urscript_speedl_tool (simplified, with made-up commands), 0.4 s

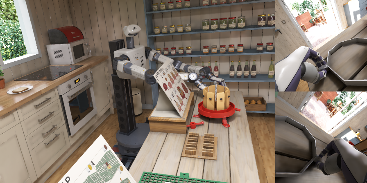R 483 726 1665, 14 97 -21, 78 -24 -57, 1, tips 15 35 124, 16 58 125, 7 44 66, -10 41 58, -21 40 52. L 607 725 1832, 12 91 -39, -76 34 56, 10, tips 16 -34 124, 24 -60 125, 6 -59 124, -9 -40 59, -21 -39 53. Base. Camera 744, -4 34 94, 99 11 0

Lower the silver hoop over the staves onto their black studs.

right: speedl(in_tool([0.000, 0.007, -0.030, -0.01, 0.01, 0.00]), a=5)
right: rq_move(255)
right: set_thumb([0.000, 0.000, 0.000])
right: set_index([0.000, 0.000, 0.000])
right: set_middle([0.000, 0.003, -0.005])
right: set_ring([-0.002, 0.002, -0.003])
right: set_little([-0.001, 0.002, -0.002])
left: speedl(in_tool([0.005, -0.011, -0.029, 0.00, 0.00, 0.00]), a=5)
left: rq_move(255)
left: set_thumb([0.000, 0.000, 0.000])
left: set_index([0.000, 0.000, 0.000])
left: set_middle([0.000, 0.000, 0.000])
left: set_ring([-0.002, -0.004, -0.005])
left: set_little([-0.001, -0.003, -0.003])
set_base([0.000, 0.000, 0.000])
